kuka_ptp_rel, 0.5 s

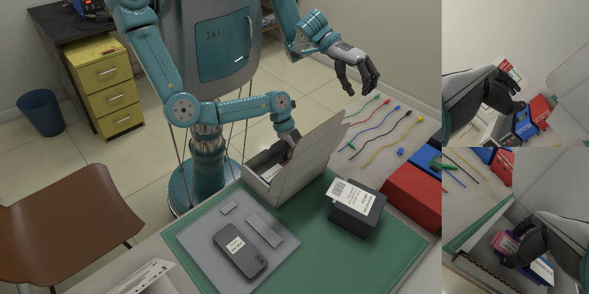R joints 42 4 -76 81 2 -77 75, 446 43 25, 0 0 -100, 100 3 0, 62, tips 15 8 124, 21 86 125, 4 86 125. L joints 20 20 -29 134 -15 -78 36, 498 162 290, 57 2 -82, -82 -2 -57, 26, tips 15 -26 124, 21 -67 125, 4 -67 125. Torso joints 385. Base. Camera 783 -514 749, -55 41 -73, 61 80 0

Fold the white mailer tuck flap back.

R: PTP_REL {A1 3.09, A2 7.56, A3 5.15, A4 19.66, A5 6.25, A6 -11.99, A7 -2.11}
R: GRIP(55.4)
R: SET_thumb({thumb_x 0.1, thumb_y 4.8, thumb_z 0.0})
R: SET_index({index_x -0.1, index_y -6.1, index_z 0.0})
R: SET_middle({middle_x -0.1, middle_y -5.5, middle_z 0.0})
L: PTP_REL {A1 0.78, A2 -1.72, A3 -1.61, A4 -1.02, A5 -1.77, A6 -0.52, A7 0.03}
L: GRIP(25.9)
